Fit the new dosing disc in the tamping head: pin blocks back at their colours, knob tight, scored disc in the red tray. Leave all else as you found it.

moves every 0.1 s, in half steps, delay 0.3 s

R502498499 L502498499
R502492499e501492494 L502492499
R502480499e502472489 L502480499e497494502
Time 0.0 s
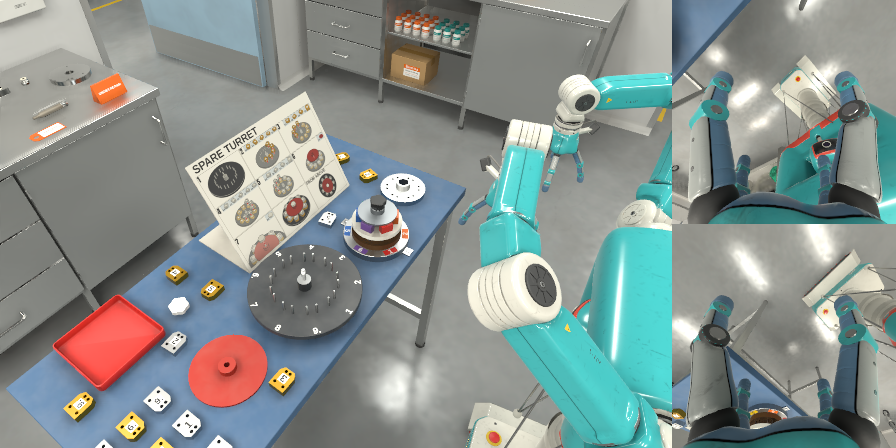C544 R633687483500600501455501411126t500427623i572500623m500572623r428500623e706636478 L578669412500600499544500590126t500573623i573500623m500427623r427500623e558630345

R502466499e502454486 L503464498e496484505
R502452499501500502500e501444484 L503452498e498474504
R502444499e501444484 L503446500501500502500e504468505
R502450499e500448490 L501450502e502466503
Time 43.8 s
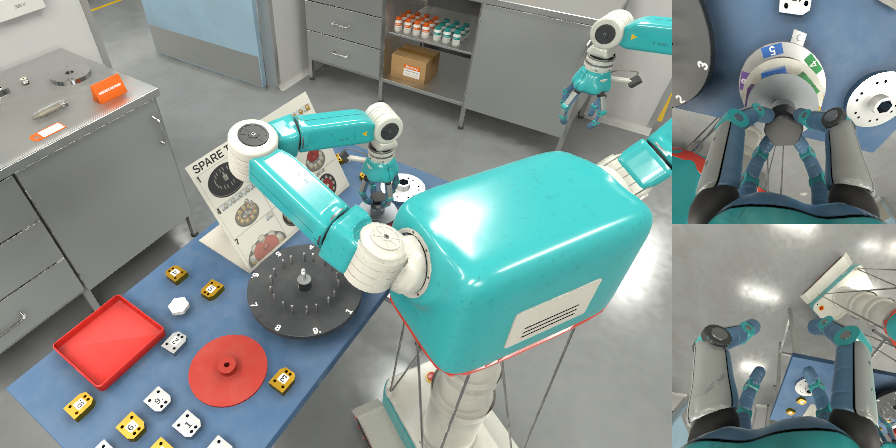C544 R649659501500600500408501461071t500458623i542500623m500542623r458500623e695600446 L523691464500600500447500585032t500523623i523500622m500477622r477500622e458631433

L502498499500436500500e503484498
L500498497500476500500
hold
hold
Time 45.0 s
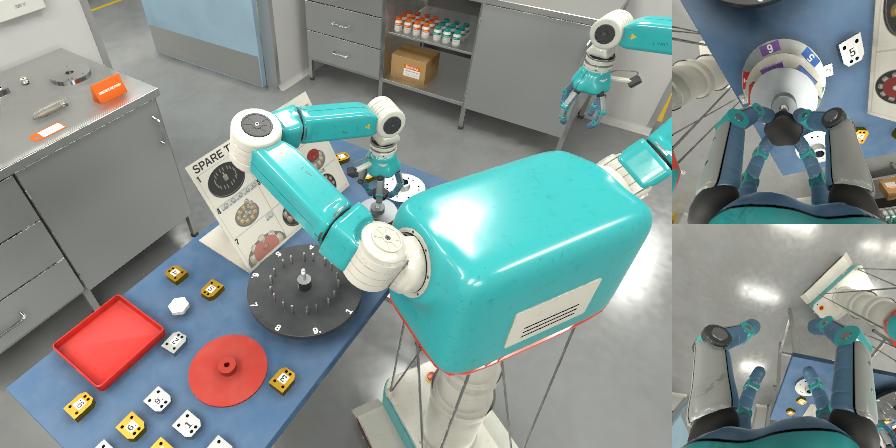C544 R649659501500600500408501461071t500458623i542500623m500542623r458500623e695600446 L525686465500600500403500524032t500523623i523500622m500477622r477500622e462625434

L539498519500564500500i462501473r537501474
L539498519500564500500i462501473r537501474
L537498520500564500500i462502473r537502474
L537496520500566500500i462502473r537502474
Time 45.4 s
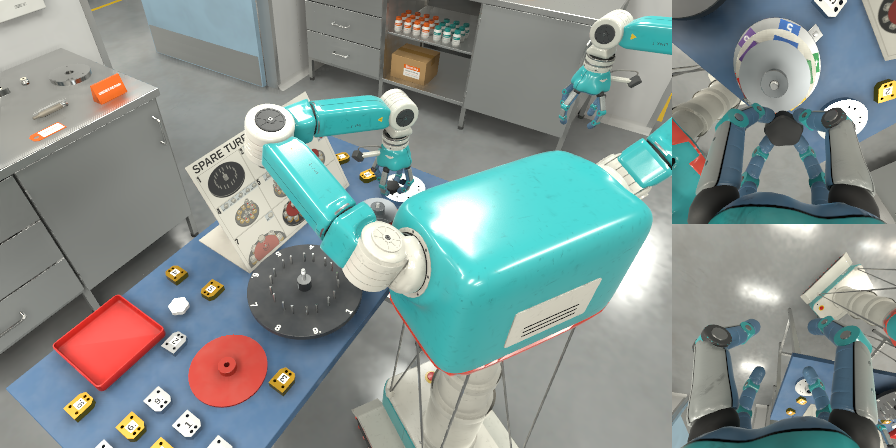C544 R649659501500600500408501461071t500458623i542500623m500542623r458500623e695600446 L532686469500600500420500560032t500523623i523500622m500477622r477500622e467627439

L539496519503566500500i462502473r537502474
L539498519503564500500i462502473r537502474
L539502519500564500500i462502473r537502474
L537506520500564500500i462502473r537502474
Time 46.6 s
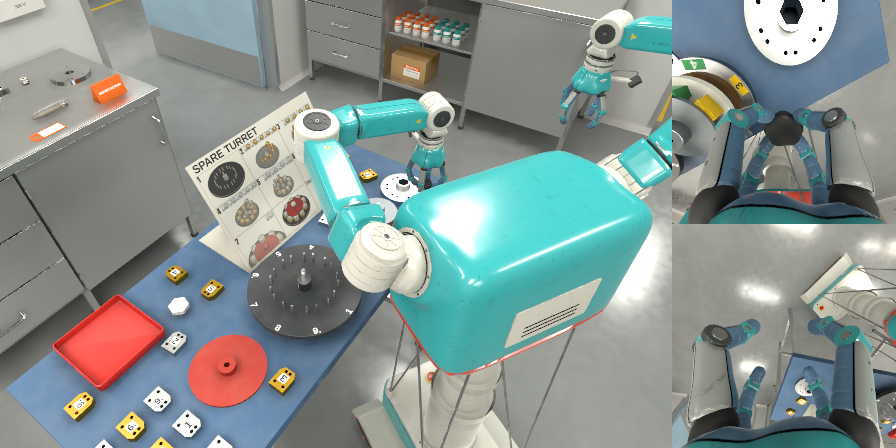C544 R649659501501600500408501461071t500458623i542500623m500542623r458500623e695600446 L555700482500600500543500590032t500523623i523500622m500477622r477500622e489644455

L500550497i462502473r537502474
L500532497i462502473r537502474
L502514499i462502473r537502474
L500504500i462502473r537502474
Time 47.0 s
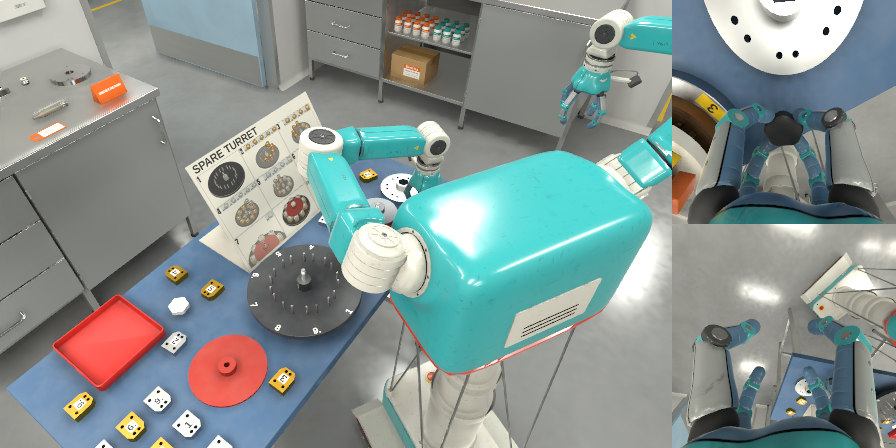C544 R649659501500600500408501461071t500458623i542500623m500542623r458500623e695600446 L555719482500600500544500590032t500523623i523500622m500477622r477500622e489653456

Li462502473r537502474
Li462502473r537502474
Li462502473r537502474
Li462502473r537502474
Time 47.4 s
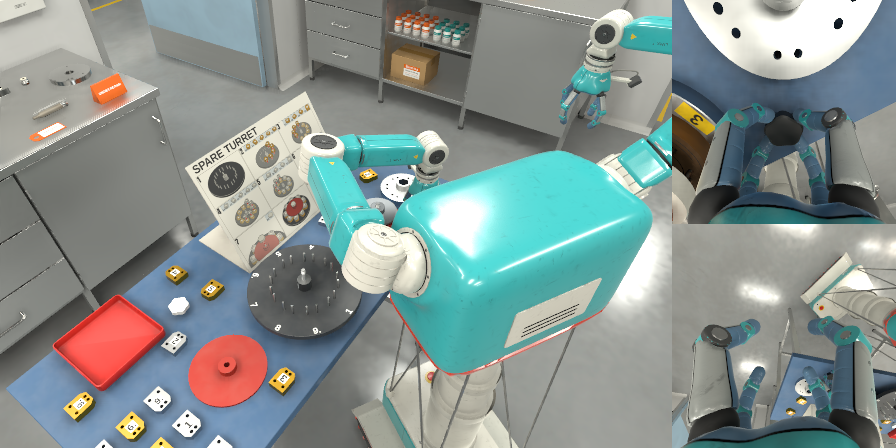C544 R649659501500600500408501461071t500458623i542500623m500542623r458500623e695600446 L555722482500600500544500590032t500523623i523500622m500477622r477500622e489655456

Lt500478488i470502481m500530482r530502482
Lt500492497i488501496m500511496r511501496
Lt500501500i501500500m500499500r499500500
Lt500502500i502500500m500498500r498500500
L500496500t500503500i503500500m500497500r497500500
L500492500t500503500i503500500m500497500r497500500
L502482499t500512500i512500500m500487500r488500500
L500458497t500512500i512500500r488500500
L500432497
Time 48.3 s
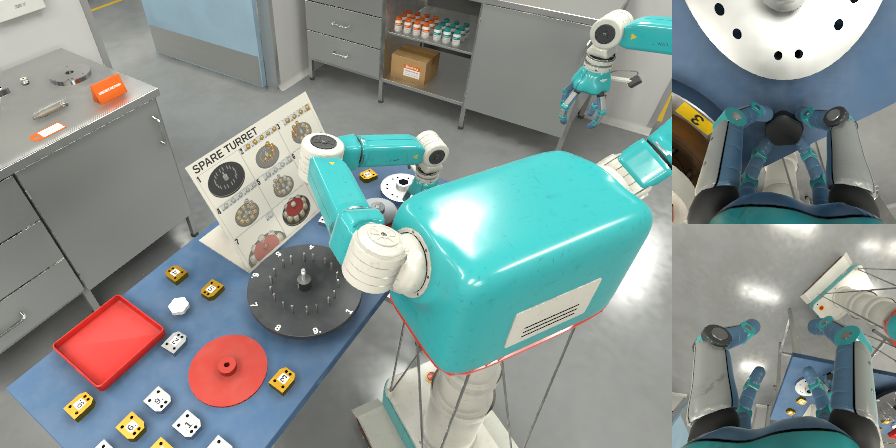C544 R649659501500600500408501461071t500458623i542500623m500542623r458500623e695600446 L555722483500600500544500590039t500526623i526500623m500474623r474500623e489654456

L500410497m500495500r495500500
L496398495
L485408489i501500500
L470422482
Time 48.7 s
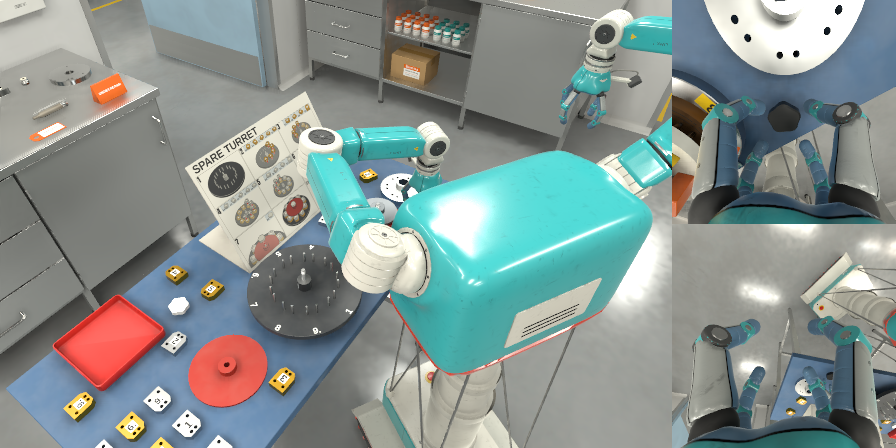C544 R649659501500600500408501461071t500458623i542500623m500542623r458500623e695600446 L555711482500600500544500590062t500538623i537500623m500463623r463500623e488647455

L449444471
L432464461
L417482451
L411494449
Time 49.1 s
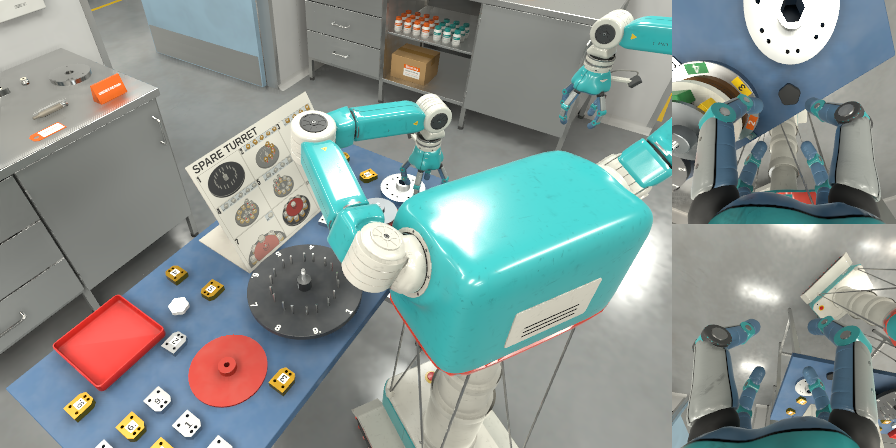C544 R649659501500600500408501461071t500458623i542500623m500542623r458500623e695600446 L551694480500600500544500590064t500539623i538500623m500462623r462500623e485639453

L417498451
L431498459
L453500473
L473504483
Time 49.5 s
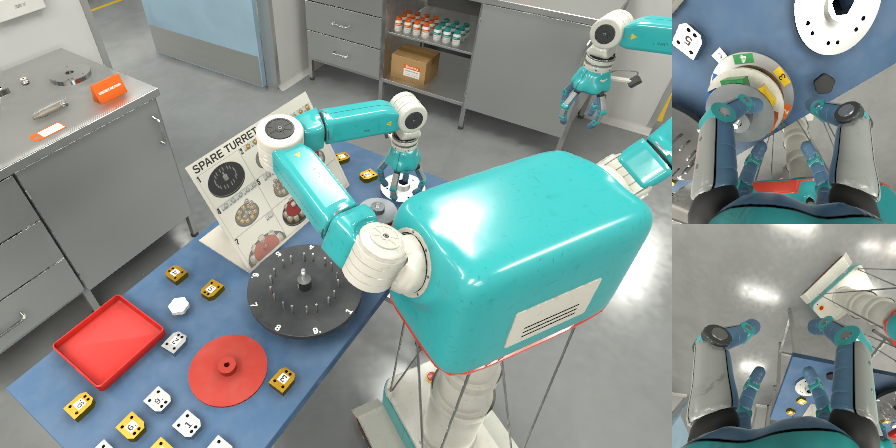C544 R649659501500600500408501461071t500458623i542500623m500542623r458500623e695600446 L532690469500600500544500590064t500539623i538500623m500461623r462500623e463637440

L487504492
L496502498
hold
hold
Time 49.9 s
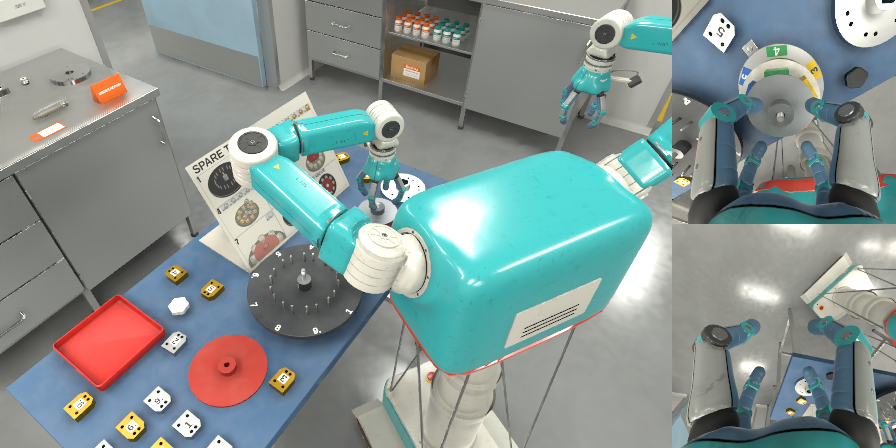C544 R649659501500600500408501461071t500458623i542500623m500542623r458500623e695600446 L523691464500600500544500590064t500539623i538500623m500461623r462500623e457637434

hold
hold
hold
L502500499t500495500i495500500m500505500r505500500
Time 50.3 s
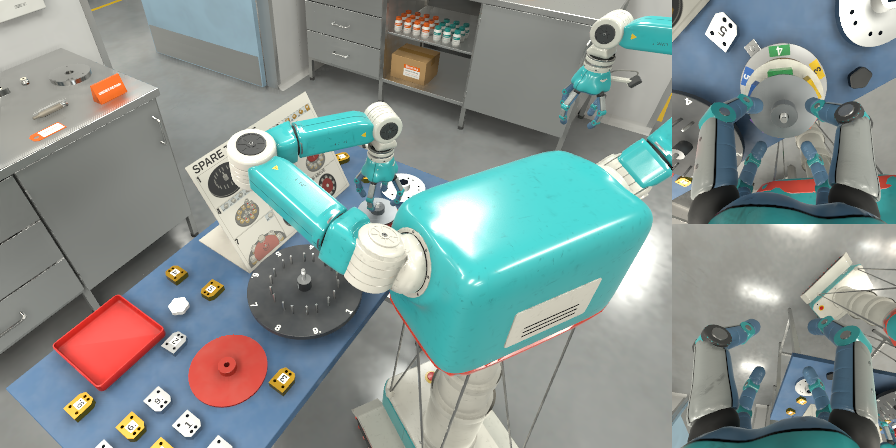C544 R649659501500600500408501461071t500458623i542500623m500542623r458500623e695600446 L523691464500600500544500590064t500539623i538500623m500461623r462500623e457638434

L500506497
L500518497t500495500
L500526497t500495500i495500500m500505500r504500500
L502528499t500495500i496500500m500505500r504500500
L500526500t500495500i496500500r504500500
L499516498t500495500i496500500m500505500r504500500
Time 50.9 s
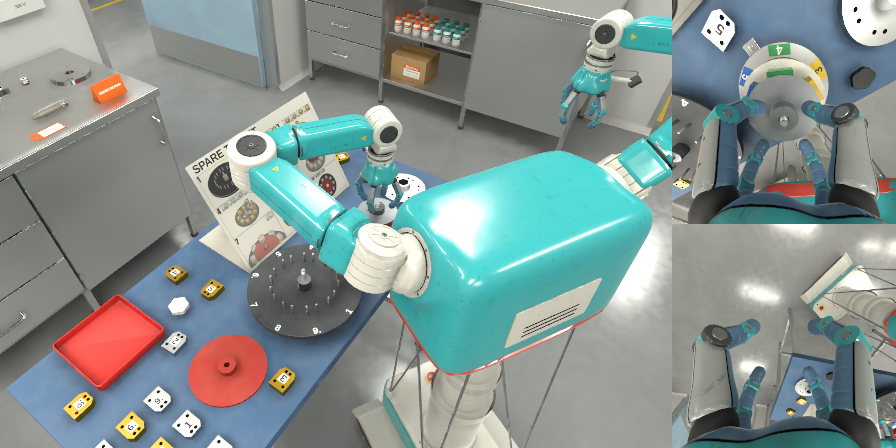C544 R649659501500600500408501461071t500458623i542500623m500542623r458500623e695600446 L523695464500600500544500590053t500533623i533500623m500466623r466500623e457640434

L500506497t500495500i496500500m500505500r504500500
Lt500495500i496500500r504500500
Lt500495500i496500500m500505500r504500500
L500498500t500495500i496500500m500505500r504500500
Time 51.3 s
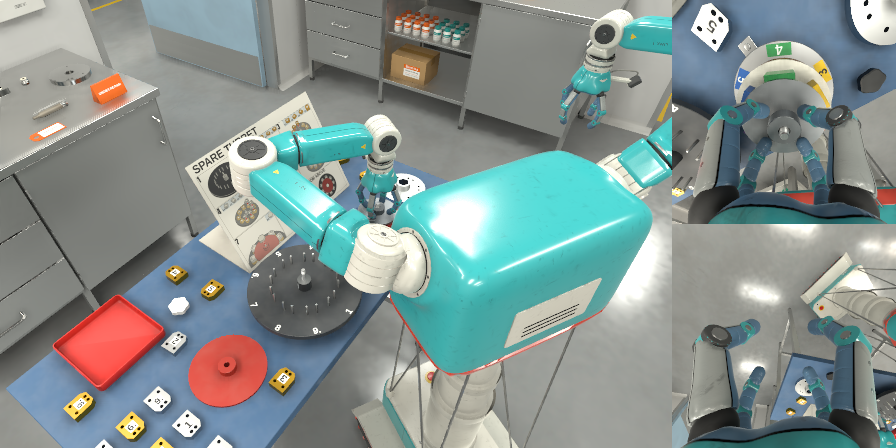C544 R649659501501600500408501461071t500458623i542500623m500542623r458500623e695600446 L523699464500600500544500590041t500527623i529500623m500472623r471500623e457642434

Lt500501500i496500500r504500500
Lt500502500i496500500m500505500r504500500
Li496500500m500499500r504500500
Li501500500m500499500r504500500
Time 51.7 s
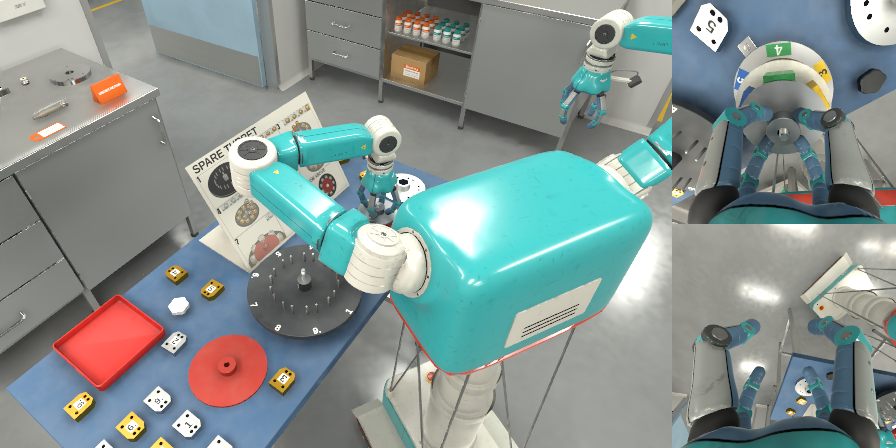C544 R649659501500600500408501461071t500458623i542500623m500542623r458500623e695600446 L523699464500600500544500590033t500523623i524500623m500477623r475500623e457642435

Lt500498499i498500499m500502499r501500499
L502492499t500487495i483500492m500519492r516500493e503492500
L502482499t500477488i468500481m500532481r530500482e502486499
L500458500t500476486i466500478m500534477r533500478e502474496
L498440501t500476486i467500478r533500478
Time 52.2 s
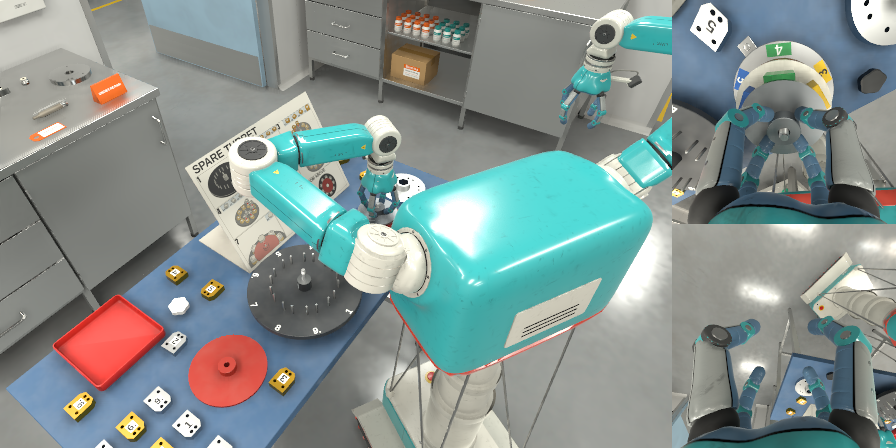C544 R649659501500600500408501461071t500458623i542500623m500542623r458500623e695600446 L523699464500600500544500590033t500524623i523500623m500477623r478500623e457642434

L497444510t500475485i465500476m500535475r534500476
L494458526t500474483i463500473m500537472r536500473
L488476555500498500500
L483490582500496500500t500474484m500536473
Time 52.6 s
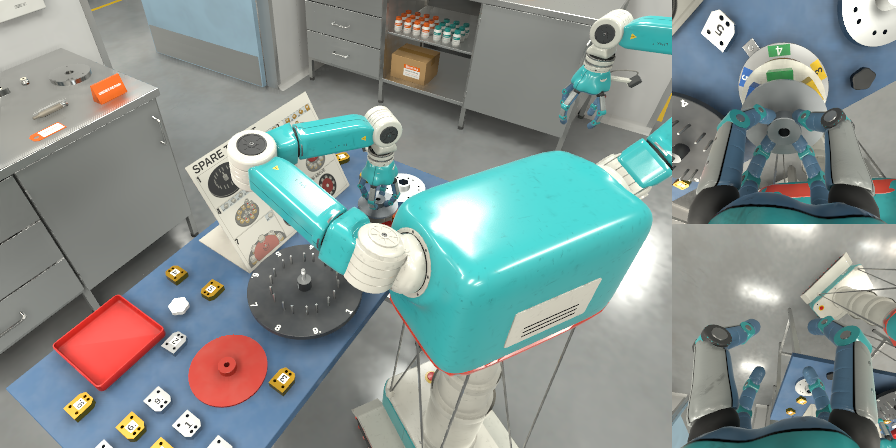C544 R649659501500600500408501461071t500458623i542500623m500542623r458500623e695600446 L522690464500600500544500590027t500521622i521500622m500480622r480500622e457636433

L479496597
L478500603501496502500
L478508595501496502500
L481520583
